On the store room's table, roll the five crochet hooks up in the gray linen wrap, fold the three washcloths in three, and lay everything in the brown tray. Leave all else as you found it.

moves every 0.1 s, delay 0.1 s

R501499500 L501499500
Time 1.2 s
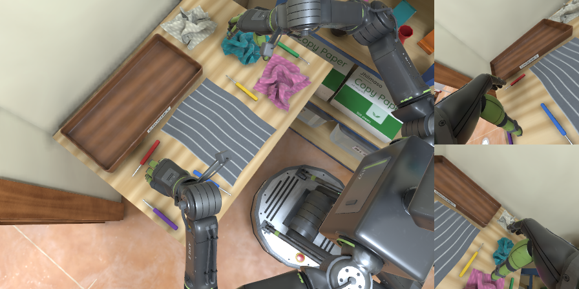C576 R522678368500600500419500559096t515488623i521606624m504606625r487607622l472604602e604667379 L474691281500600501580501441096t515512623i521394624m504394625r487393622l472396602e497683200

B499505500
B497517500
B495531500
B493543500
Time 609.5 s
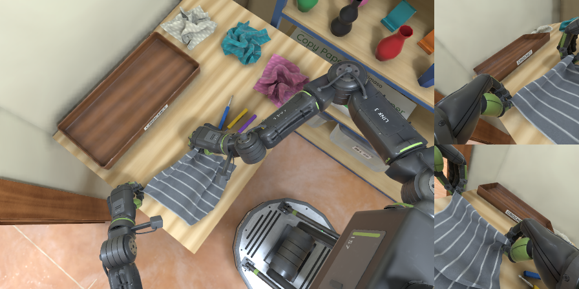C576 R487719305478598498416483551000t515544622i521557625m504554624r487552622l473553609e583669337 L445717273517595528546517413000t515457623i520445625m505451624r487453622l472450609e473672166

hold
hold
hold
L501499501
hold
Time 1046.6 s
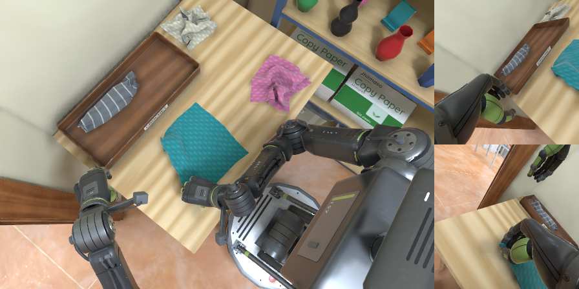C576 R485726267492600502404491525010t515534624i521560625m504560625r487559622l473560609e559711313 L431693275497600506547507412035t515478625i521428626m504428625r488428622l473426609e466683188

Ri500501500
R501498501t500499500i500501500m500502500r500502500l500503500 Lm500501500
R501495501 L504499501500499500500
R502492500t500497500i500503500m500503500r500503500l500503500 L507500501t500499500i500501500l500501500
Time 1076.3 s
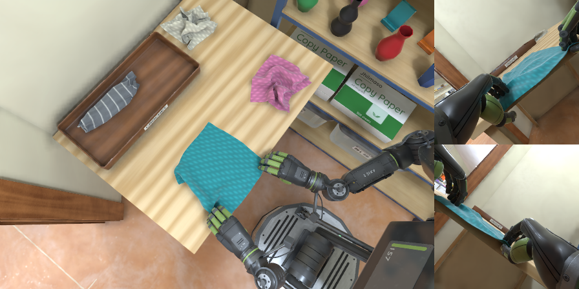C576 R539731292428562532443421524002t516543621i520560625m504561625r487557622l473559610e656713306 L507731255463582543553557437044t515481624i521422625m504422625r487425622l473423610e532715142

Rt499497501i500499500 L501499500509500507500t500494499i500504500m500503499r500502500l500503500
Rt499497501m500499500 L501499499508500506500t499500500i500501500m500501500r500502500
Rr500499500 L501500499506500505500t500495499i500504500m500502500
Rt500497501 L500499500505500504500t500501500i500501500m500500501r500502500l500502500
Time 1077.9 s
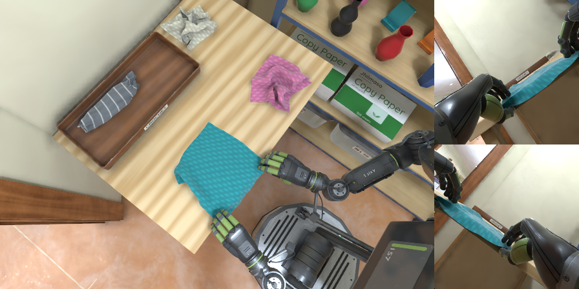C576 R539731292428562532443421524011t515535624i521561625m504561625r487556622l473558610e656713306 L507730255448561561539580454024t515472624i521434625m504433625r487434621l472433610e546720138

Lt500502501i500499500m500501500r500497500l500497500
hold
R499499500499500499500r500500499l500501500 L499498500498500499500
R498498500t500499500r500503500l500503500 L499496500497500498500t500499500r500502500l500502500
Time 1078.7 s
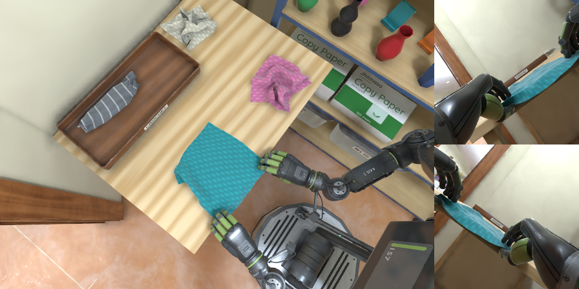C576 R539730292430565530441424525012t515533624i521560625m504560625r487560622l473563610e655712306 L507728255451566557543575450017t515468624i521437625m504436625r487437622l472436609e542718138

R500496500t501506499i499498500m500499500r500495500l500495500 L501496499t500498500i500501500m500501500r500504500l500504500
R500497500499500498500t501511497i499495499m500497499 L501497499t500493498i500504499m500502499
R500497500499500498500t500502500i499500500m500499500 L501497499t501487496i500506498m500503499r500503500l500503500
R500497500499500498500t500504499i500498499m500498499r500498500l500498500 L501497499t501487496i500507498m500504499r500502500l501502500
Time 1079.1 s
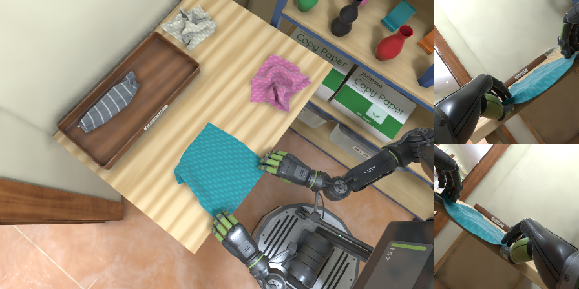C576 R539729292432567529439426526002t516540623i521557625m504559625r487556622l473558610e655712307 L508727255451566557543575450010t515464623i521439625m504438625r487441622l472439609e542718138

R500496500499500498500t499496501i500501500m500501500l500498500 L501497498t501492497
R500496500499500498500t500503499i500497500m500499500 Lr500502500l500501500
R500497500499500498500t501508498i500495499m500498500 L500498499499500499500t500495498i499504499l500502500
R500498500499500498500t500501501i500498501m500497501r500494500l500495500 L500498500498500498500
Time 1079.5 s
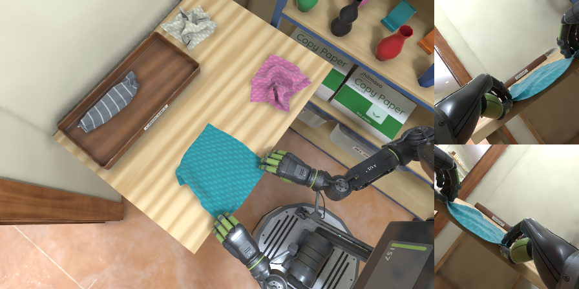C576 R539728292434569528436428528001t516541623i521556625m504558625r487554622l473556610e654711308 L508726254452567557543574449001t516458621i521443624m504441624r487443622l472441609e542717137

R500498500499500498500i500497501m500496501l500494500 L500497500497500497500m500502500
R500498500499500498500t499495501i500502500m500496500r501494499l500494500 L500497500496500496500
Rm500495500 Lr500501500
Rm500494500 Lt501494498i500504499
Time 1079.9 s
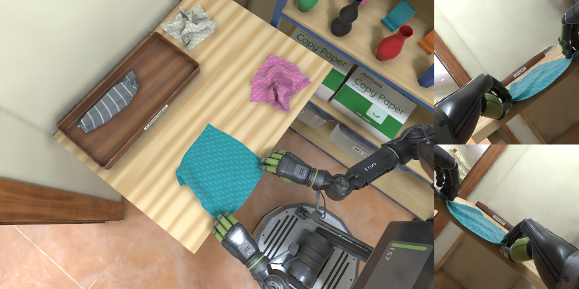C576 R539728292436571528435430529002t515538624i521556625m504553625r488548621l473550610e654711309 L508726254455571554547570446001t516458622i520443624m504442625r487444622l473442609e538716138

Rm500495500r500499500 L500500500499500500500
Rt500501500m500499499r500502500l500501500
Rt501507499i500497500m500499499l500502500 L500499500t501493498m500502499l500501500
Rt501512496i500494498m500499498 Li500505499r500501500
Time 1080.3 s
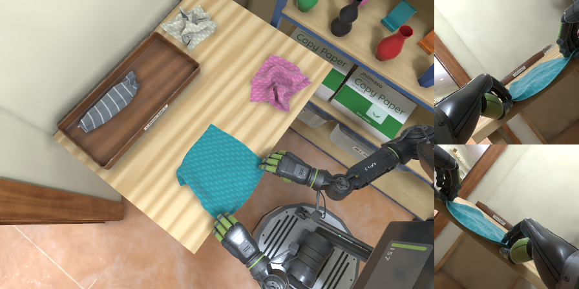C576 R539728292436571528435430528002t515537624i521558625m504550625r488548621l473550610e654711309 L508726254455572553547570445001t516458622i520443624m504442625r487445622l473442609e538716138

Rt502514495i500493498m500497498
Rt501512495i500494498m501496498r500499500l500499500 Ll500501500
Rt501511496 Lt501492497m500502499r500501500
hold
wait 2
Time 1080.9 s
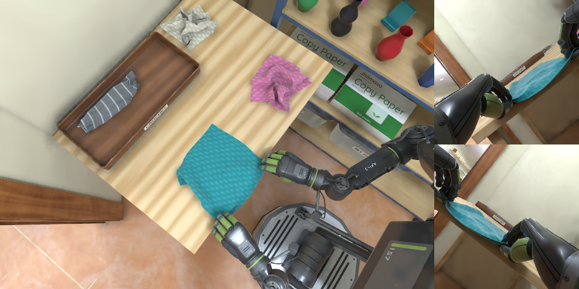C576 R539728292436571528435430528000t516542623i521555625m504551625r488548621l473550610e654711309 L508726254455572553547570445000t516458622i521443625m504442624r487446622l472444609e538716138

R499500500
hold
R500499500
Li500506498
R500497500e497497504 L500497500
R499493501500500499500e495496506 L499492500
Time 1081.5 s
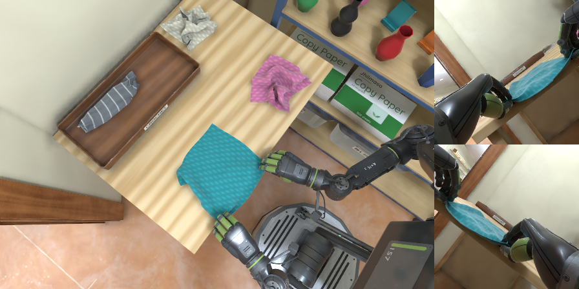C576 R539728292436571528435430528000t516542623i521555625m504551625r488548621l473550610e653711309 L508726254455572553547570445000t516458622i521443625m504442624r487446622l472444609e538716138

R498488502 L498488501499500499500
R497486502500500499500 L498486501
R496484502500500498500 L498484501499500499500
R496482503499500498500 L497482502499500499500m500502500e486495506
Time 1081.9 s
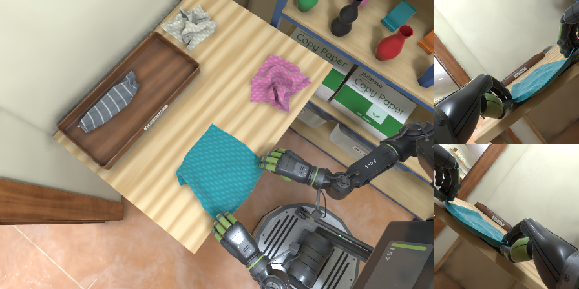C576 R538724293436572527434431529000t516542623i521555625m504551625r488548621l473550610e651709311 L508722254455573552547569445000t516458622i521443625m504442624r487446622l472444609e535716139

R495481504 L496481503498500499500e484494508
R494480504499500499500 L495480503498500499500e484494509
R494478505499500498500 L494479503498500498500m501503499l500501500e484494511
R493477506499500497500 L492477504498500498500e482494513
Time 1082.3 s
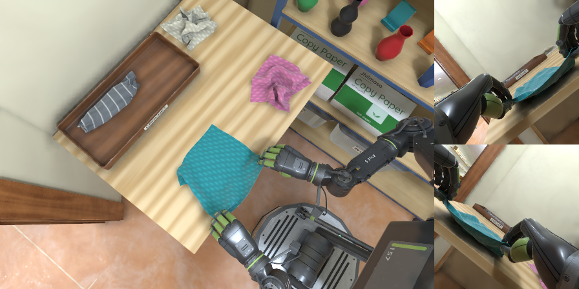C576 R536716294438574527432433529000t516542623i521555625m504551625r488548621l473550610e647707315 L506714255457575551548567443000t516458622i521443625m504443625r487446622l472444609e529713142

R491477507499500497500 L491477506498500498500e481493515
R490476507499500497500 L490477507498500498500m500502499e481492517
R490475507499500497500 L489476507498500498500e481491518
R489475507499500497500 L488476508498500498500e481490519
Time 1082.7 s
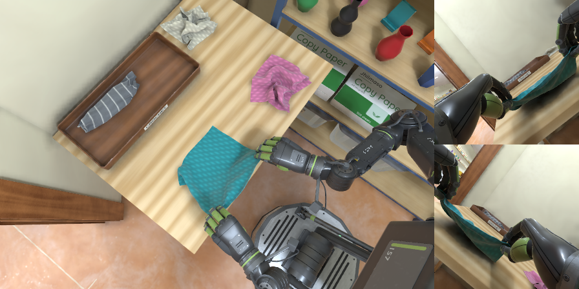C576 R531705298442577525429437531000t516542623i521555625m504551625r488548621l473550610e638703320 L501704258459578548551563441000t516458622i521443625m504443625r487446622l472445609e519709150

R489475508499500497500 L488476508497500498500e481489520
R489475508499500498500 L488475508e482488520
R489474509498500498500 L489475508498500498500e483487520
R488474508498500498500 L488475508e485487520
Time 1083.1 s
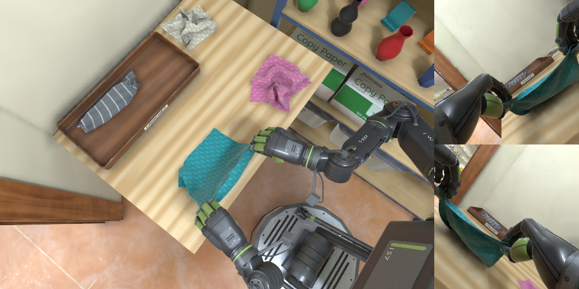C576 R526695301445580524426440532000t516542623i521555625m504551625r488548621l473550610e629697324 L496694262461580545552560439000t516458622i521443625m504443625r487446622l472445609e512704159

R488474508499500498500 L488475509498500499500e485486520
R488475509499500498500 L488476509498500499500e485485520
R488474509500500498500 L488475509499500499500e487485519
R488475509500500498500 L488476509499500499500e488485518
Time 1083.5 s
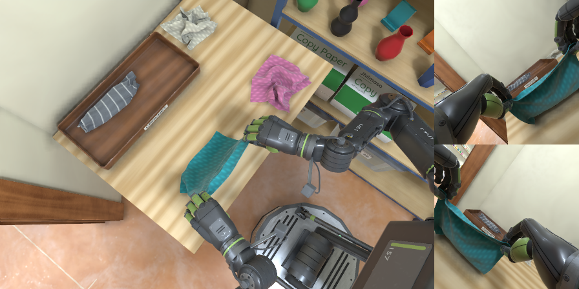C576 R522686305448582522425443533000t516542623i521555625m504551625r488548621l473550610e623693327 L491685265463582543553557437000t516458622i521443625m504443625r487446622l472445609e507700165

R488476509499500498500 L488476508499500499500
R489477508 L489477508499500499500
R490477507499500499500 L490477507499500499500
R491477507 L490477507499499499500
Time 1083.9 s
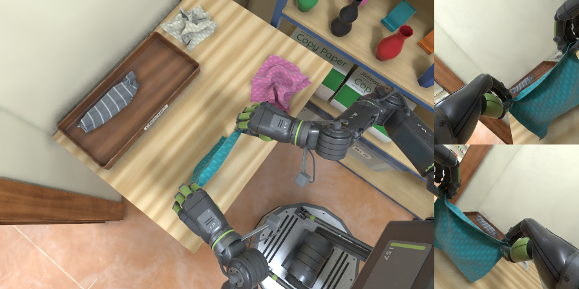C576 R516675309450584521423446533000t516542623i521555625m504551625r488548621l473550610e613685329 L486674270465584541554554436000t516458622i521443625m504443625r487446622l472445609e501692174

R491477506500500499500 L492478506499499499500
R492478506500500499500 L493479505499500499500
R493480505499500499500 L493480505
R494481504499500499500 L494481504499500499500
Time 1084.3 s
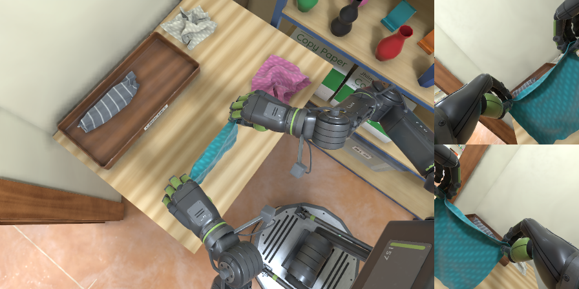C576 R512666312452585521422448534000t516542623i521555625m504551625r488548621l473550610e607679329 L482665272466585540556552435000t516458622i521443625m504443624r487446622l472445609e498686180

R495482504500500499500 L495483503
R496483503500500499500 L496483503
R497485503 L496485503500500500500
R497487502 L497487502
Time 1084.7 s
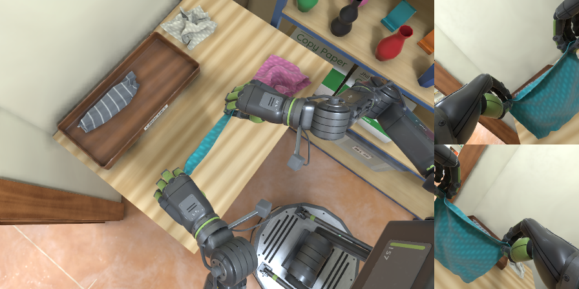C576 R509659314454586520421449534000t516542623i521555625m504551625r488548621l473550610e603674329 L479659274467586539556551435000t516458622i521443625m504443624r487446622l472445609e497681184

R498491501500500500500 L499491501
R500495500 L500495500500500500500
hold
hold
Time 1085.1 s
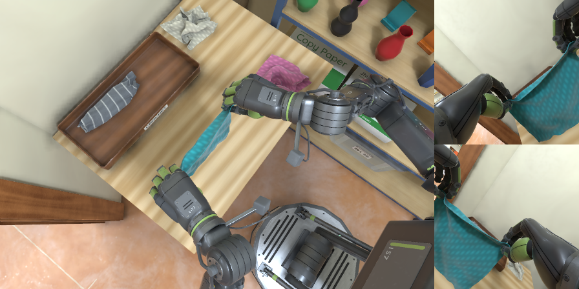C576 R508657315454586520421450534000t516542623i521555625m504551625r488548621l473550610e602673329 L478656275467586538556550434000t516458622i521443625m504443624r487446622l472445609e496679185

hold
hold
R501499499
hold
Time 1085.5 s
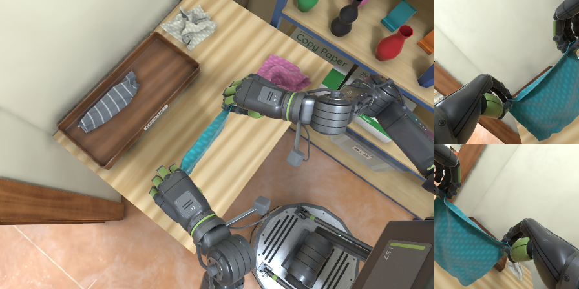C576 R508657315454586520421450534000t516542623i521555625m504551625r488548621l473550610e602673329 L478656275467586538556551434000t516458622i521443625m504443624r487446622l472445609e496679185

hold
hold
L501499499
hold
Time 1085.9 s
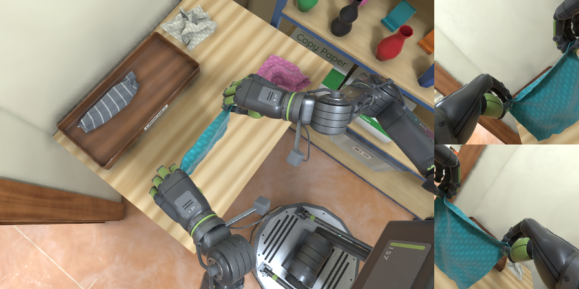C576 R508657315454586520421450534000t516542623i521555625m504551625r488548621l473550610e602673329 L478656275467586539556551434000t516458622i521443625m504443624r487446622l472445609e496679185

hold
hold
L501499499
hold
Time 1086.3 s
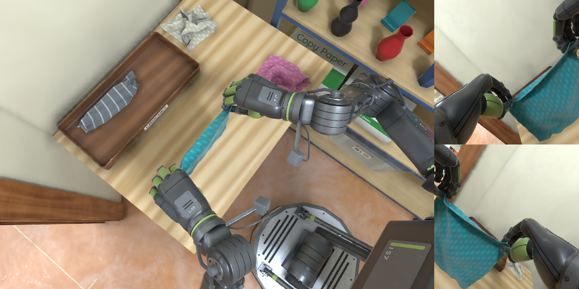C576 R508657315454586520421450534000t516542623i521555625m504551625r488548621l473550610e602673329 L478656275467586539556551434000t516458622i521443625m504443624r487446622l472445609e496679185

hold
hold
hold
hold
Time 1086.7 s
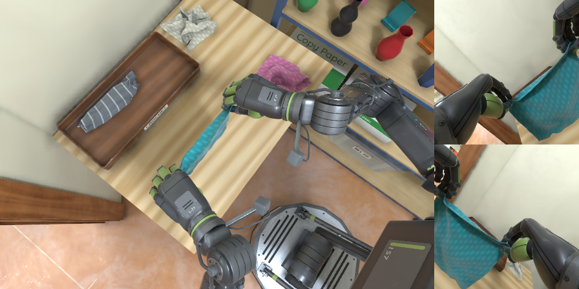C576 R508657315454586520421450534000t516542623i521555625m504551625r488548621l473550610e602673329 L479656275467586539556551434000t516458622i521443625m504443624r487446622l472445609e496679185

hold
hold
hold
B504501500
B512502500
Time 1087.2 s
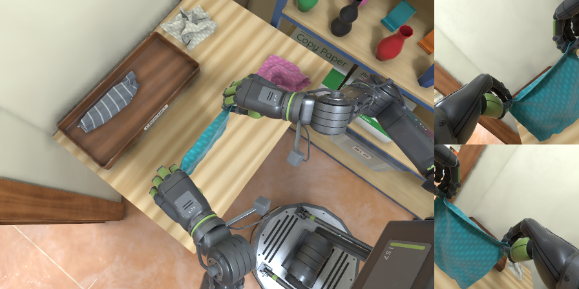C576 R508657315454586520421450534000t516542623i521555625m504551625r488548621l473550610e602673329 L478656275467586539556551434000t516458622i521443625m504443624r487446622l472445609e496679185

B523503500
L497501501499500499500 B534505500
B543506500
B549507500
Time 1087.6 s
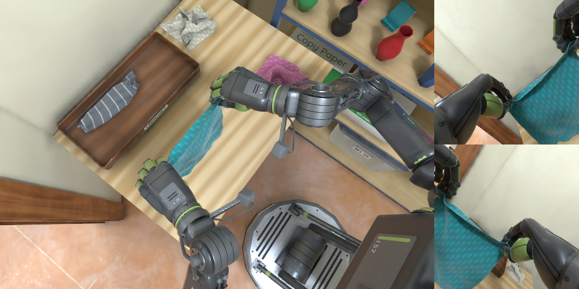C576 R496656321454586520421449534000t516542623i521555625m504551625r488548621l473550610e590673336 L467655281467587538556550434000t516458622i521443625m504443624r487446622l472445609e484679192

B552508500
R502498498 B552508500
B550508500
B546507500
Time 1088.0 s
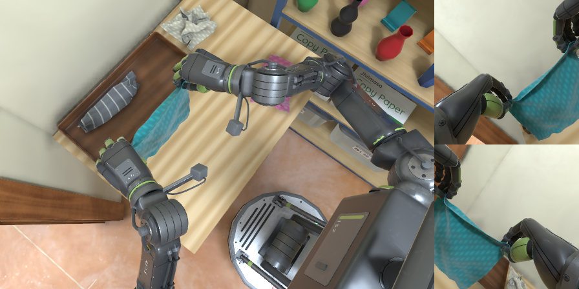C576 R478657330454587520421450534000t516542623i521555625m504551625r488548621l473550610e575673344 L448656291468587538556550434000t516458622i521443625m504443624r487446622l472445609e469679200

B539506499
B530504500
B520503500
hold
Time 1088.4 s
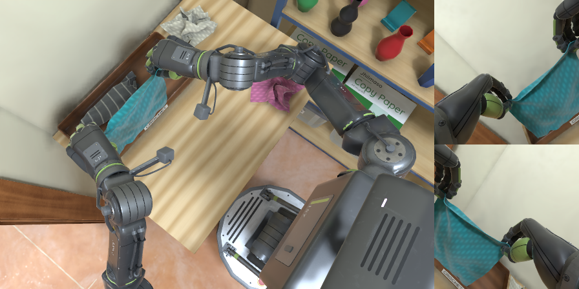C576 R464657338454587520421450534000t516542623i521555625m504551625r488548621l473550610e558673353 L434656298468587538556550434000t516458622i521443625m504443624r487446622l472445609e452679209

hold
hold
hold
hold
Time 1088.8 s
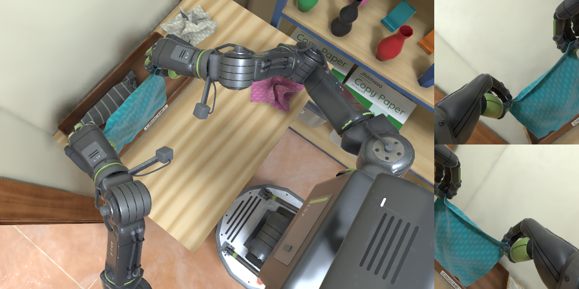C576 R465656337453586520421449534000t516542623i521555625m504551625r488548621l473550610e558673353 L435655298467587538556550434000t516458622i521443625m504443624r487446622l472445609e452679209

hold
hold
hold
hold
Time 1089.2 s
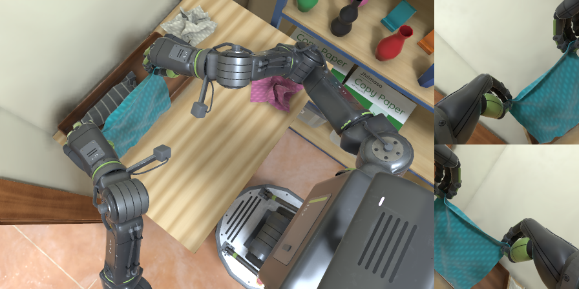C576 R464657338454586520421450534000t516542623i521555625m504551625r488548621l473550610e558673353 L434656298468587538556550434000t516458622i521443625m504443624r487446622l472445609e452679209

hold
hold
hold
hold
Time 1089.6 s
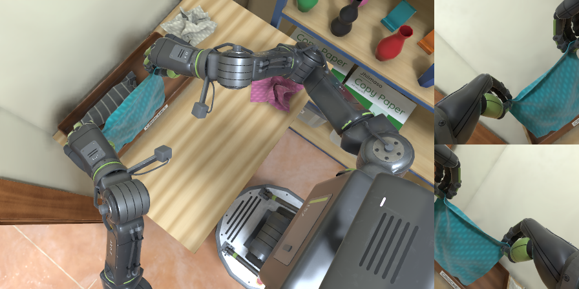C576 R464657338454586520421450534000t516542623i521555625m504551625r488548621l473550610e558673353 L434656298468587538556550434000t516458622i521443625m504443624r487446622l472445609e452679209

hold
hold
hold
hold
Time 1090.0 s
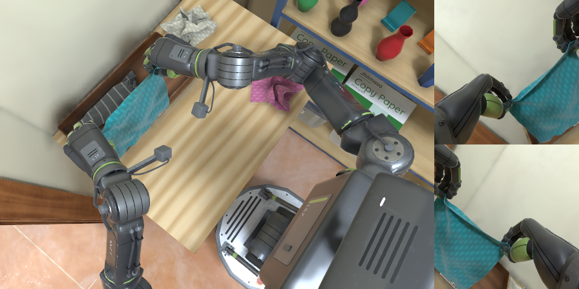C576 R464657338454586520421450534000t516542623i521555625m504551625r488548621l473550610e558673353 L434656298468587538556550434000t516458622i521443625m504443624r487446622l472445609e452679209

hold
hold
hold
hold
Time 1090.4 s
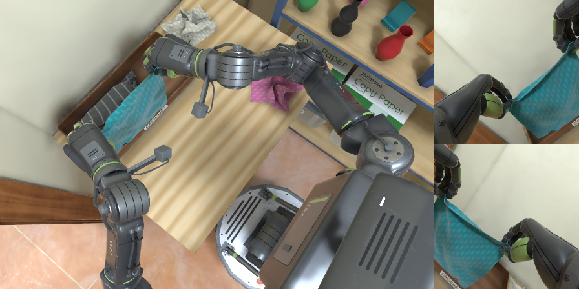C576 R464657338454586520421450534000t516542623i521555625m504551625r488548621l473550610e558673353 L434656298468587538556550434000t516458622i521443625m504443624r487446622l472445609e452679209

hold
hold
R498499502500501500500 L498499502
R495499505 L495499505500501500500
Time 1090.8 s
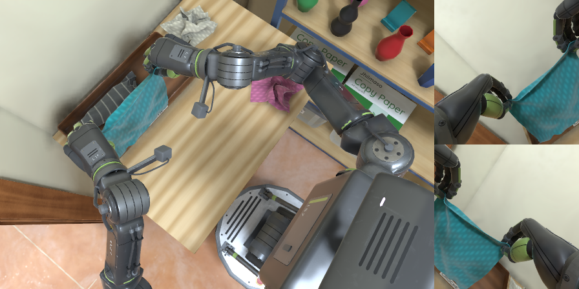C576 R464657338454586520421450534000t516542623i521555625m504551625r488548621l473550610e558673353 L434656298468587538556550434000t516458622i521443625m504443624r487446622l472445609e452679209

R493499507500502500500 L492499507
R492499508500502500500 L490500509500501500500
R491500509500502500500 L489500510500501500500
R490500510500503499500 L488500511500501500500
